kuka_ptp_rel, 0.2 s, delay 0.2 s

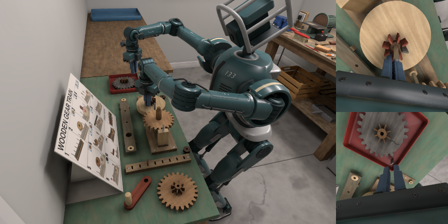R joints 116 63 -110 95 -78 93 -104, 462 -364 117, 0 0 -100, -71 -70 0, 10. L joints 101 -5 -98 74 -77 84 -58, 431 -110 68, 0 -1 -100, -69 72 0, 3. Torso joints 310. Base. Camera 569 712 694, -22 -74 -63, -97 25 4

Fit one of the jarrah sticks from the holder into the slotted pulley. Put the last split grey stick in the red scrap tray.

R: PTP_REL {A1 0.03, A2 0.02, A3 0.00, A4 0.05, A5 0.00, A6 0.01, A7 0.04}
L: PTP_REL {A1 0.02, A2 0.03, A3 0.01, A4 0.07, A5 -0.01, A6 -0.01, A7 0.04}
L: GRIP(18.0)
